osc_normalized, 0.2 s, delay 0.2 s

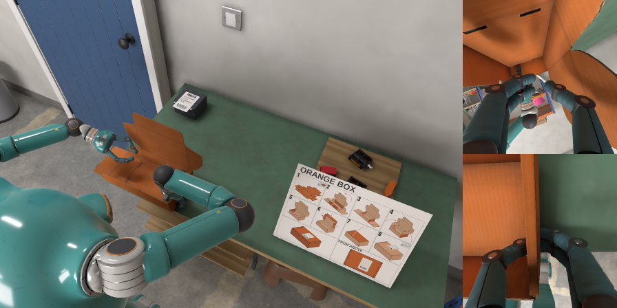R 408 -96 26, 19 3 -98, 1 -100 -3, 4, tips 0 -15 143, 12 6 145, -12 5 143. L 465 137 116, 17 -90 -40, 91 -1 41, 14, tips 0 16 146, 12 -15 146, -12 -15 147. Base. Camera -98 -562 1161, 56 27 -79, 44 -90 1

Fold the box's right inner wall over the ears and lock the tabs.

[0.000, 0.000, 0.000, 0.000, 0.000, 0.000, 1.00, 0.000, 0.000, 0.000, 0.000, 0.000, 0.000, 0.000, 0.000, 0.000, 0.032, -0.315, 0.026, 0.095, -0.251, -0.017, 0.78, 0.000, 0.000, 0.000, 0.000, 0.000, 0.000, 0.000, 0.000, 0.000, 0.000, 0.000, 0.000]
